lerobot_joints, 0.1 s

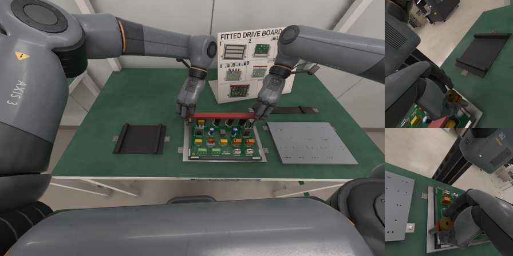R joints 76 86 -73 106 134 -96 -110, 445 -294 85, 1 1 -100, -83 56 -1, 31, tips 17 23 124, 26 70 125, 6 70 125, -13 40 66. L joints 106 28 -108 70 -44 102 24, 462 3 86, 1 0 -100, 90 -44 1, 31, tips 17 -23 123, 26 -70 124, 6 -71 124, -13 -40 67. Torso joints 545. Base. Head -3 56. Camera 121 -3 476, 56 -3 -83, -5 -100 0
{"right_j1.pos": 75.6, "right_j2.pos": 86.0, "right_j3.pos": -73.4, "right_j4.pos": 106.1, "right_j5.pos": 134.2, "right_j6.pos": -96.3, "right_j7.pos": -110.0, "right_grip.pos": 33, "right_thumb_x.pos": 16.6, "right_thumb_y.pos": 22.6, "right_thumb_z.pos": 123.6, "right_index_x.pos": 25.6, "right_index_y.pos": 70.4, "right_index_z.pos": 125.0, "right_middle_x.pos": 5.6, "right_middle_y.pos": 70.3, "right_middle_z.pos": 124.6, "right_ring_x.pos": -13.1, "right_ring_y.pos": 40.1, "right_ring_z.pos": 66.3, "left_j1.pos": 106.3, "left_j2.pos": 28.4, "left_j3.pos": -108.2, "left_j4.pos": 69.9, "left_j5.pos": -44.2, "left_j6.pos": 101.6, "left_j7.pos": 24.4, "left_grip.pos": 32, "left_thumb_x.pos": 17.0, "left_thumb_y.pos": -23.0, "left_thumb_z.pos": 123.4, "left_index_x.pos": 25.7, "left_index_y.pos": -70.2, "left_index_z.pos": 124.3, "left_middle_x.pos": 5.6, "left_middle_y.pos": -70.7, "left_middle_z.pos": 124.4, "left_ring_x.pos": -13.1, "left_ring_y.pos": -40.2, "left_ring_z.pos": 66.6, "t1.pos": 545.3, "forward.pos": 0.0, "left.pos": 0.0, "turn_left.pos": 0.0, "pan.pos": -2.7, "tilt.pos": 56.2}

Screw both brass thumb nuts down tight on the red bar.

{"right_j1.pos": 77.1, "right_j2.pos": 80.1, "right_j3.pos": -73.7, "right_j4.pos": 106.8, "right_j5.pos": 127.4, "right_j6.pos": -107.2, "right_j7.pos": -126.2, "right_grip.pos": 22, "right_thumb_x.pos": 16.7, "right_thumb_y.pos": 27.8, "right_thumb_z.pos": 123.6, "right_index_x.pos": 24.6, "right_index_y.pos": 64.1, "right_index_z.pos": 125.0, "right_middle_x.pos": 5.6, "right_middle_y.pos": 65.1, "right_middle_z.pos": 124.7, "right_ring_x.pos": -13.1, "right_ring_y.pos": 40.0, "right_ring_z.pos": 66.4, "left_j1.pos": 103.4, "left_j2.pos": 34.3, "left_j3.pos": -107.7, "left_j4.pos": 72.7, "left_j5.pos": -36.5, "left_j6.pos": 94.0, "left_j7.pos": 42.5, "left_grip.pos": 23, "left_thumb_x.pos": 17.0, "left_thumb_y.pos": -27.2, "left_thumb_z.pos": 123.4, "left_index_x.pos": 25.1, "left_index_y.pos": -64.6, "left_index_z.pos": 124.3, "left_middle_x.pos": 5.6, "left_middle_y.pos": -65.7, "left_middle_z.pos": 124.4, "left_ring_x.pos": -13.1, "left_ring_y.pos": -40.2, "left_ring_z.pos": 66.7, "t1.pos": 544.6, "forward.pos": 0.0, "left.pos": 0.0, "turn_left.pos": 0.0, "pan.pos": -2.7, "tilt.pos": 56.2}
